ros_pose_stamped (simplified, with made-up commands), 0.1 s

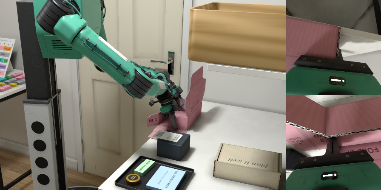R 528 75 18, 39 -12 -91, 29 96 0, 2. L 572 303 32, 64 -21 -74, 32 95 0, 9. Base. Camera 546 -1505 749, -11 93 -34, 99 12 1
right_pose: {position: {x: 0.5277, y: 0.0750, z: 0.0177}, orientation: {x: 0.146, y: 0.967, z: -0.029, w: 0.208}}
right_gripper: {position: 0.0024}
left_pose: {position: {x: 0.5720, y: 0.3033, z: 0.0319}, orientation: {x: 0.150, y: 0.919, z: -0.056, w: 0.359}}
left_gripper: {position: 0.0093}
base: {forward: 0.0000, left: 0.0000, turn_left: 0.000}

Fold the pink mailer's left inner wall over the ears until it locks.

right_pose: {position: {x: 0.5289, y: 0.0702, z: 0.0009}, orientation: {x: 0.143, y: 0.968, z: -0.030, w: 0.206}}
right_gripper: {position: 0.0008}
left_pose: {position: {x: 0.5728, y: 0.3057, z: 0.0275}, orientation: {x: 0.151, y: 0.938, z: -0.041, w: 0.310}}
left_gripper: {position: 0.0083}
base: {forward: -0.0001, left: 0.0001, turn_left: 0.000}
